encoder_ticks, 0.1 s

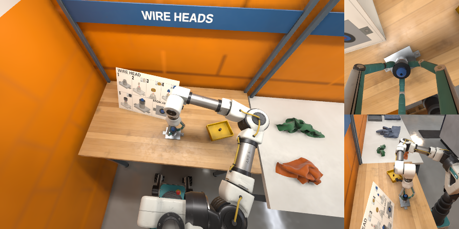R joints 105 24 -90 102 -81 93 46, 452 23 73, 0 0 -100, -85 -53 0, 39, tips 0 -26 199, 22 13 199, -23 14 199. Torso joints 279. Base. Head 5 62. Camera 127 0 904, 46 4 -89, 9 -100 0
3242,2320,1030,3207,1128,3102,2572,39,0,-26,199,22,13,199,-23,14,199,279,0,0,2048,2104,2754

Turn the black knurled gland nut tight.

3263,2318,1005,3206,1144,3081,2984,25,0,-6,193,-4,-1,190,1,-6,189,278,0,0,2048,2104,2754
